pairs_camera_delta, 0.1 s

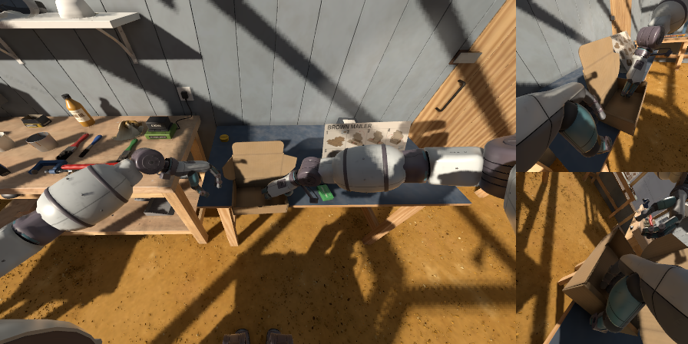R 95 110 822, 8 35 93, -99 11 4, 59, tips 21 17 153, 28 97 154, 6 96 155. L -193 69 716, 32 77 55, -65 60 -46, 40, tips 21 -28 153, 29 -88 154, 6 -89 155. Base. Head 0 49. Camera 1518, 0 -66 -75

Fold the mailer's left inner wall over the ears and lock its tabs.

R: position x=+5 y=+9 z=+12 rotation rx=-0.1 ry=+1.9 rz=-1.4 grip=-1 thumb thumb_x=+0 thumb_y=+2 thumb_z=+0 index index_x=+2 index_y=+4 index_z=+1 middle middle_x=+0 middle_y=-1 middle_z=+0 | L: position x=-11 y=-10 z=+8 rotation rx=-4.0 ry=-1.9 rz=-15.7 grip=+1 thumb thumb_x=-1 thumb_y=-1 thumb_z=+0 middle middle_x=+0 middle_y=+0 middle_z=+0 | base forward=+0 left=+0 turn_left=+0.0 | head pan=+0.1 tilt=-0.1
